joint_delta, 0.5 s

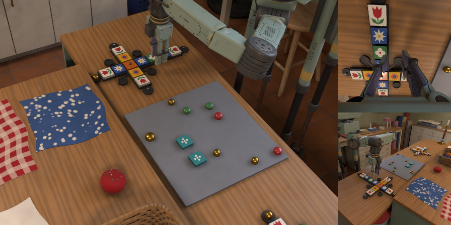R joints -30 102 75 120 73 96 101, 568 -214 59, 1 -1 -100, 23 97 -1, 34. Torso joints 553. Camera 1446 625 1054, -52 -45 -73, -70 72 5

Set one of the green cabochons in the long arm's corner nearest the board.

R317503492498489511624500
